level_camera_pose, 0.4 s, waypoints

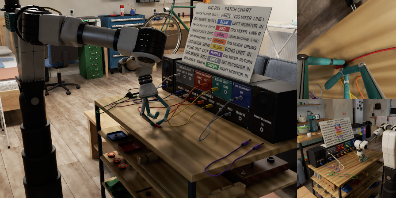R 21 587 1361, 19 95 -26, 51 13 85, 32, tips 0 -13 169, -38 -22 122, -10 6 169. Base. Camera 569, -1 31 95, 100 2 0
R505647590519595474551513585032t500500500i500500500m500500500 B500500500

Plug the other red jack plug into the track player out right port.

R505647590519595474551513585026t500503503m506497501
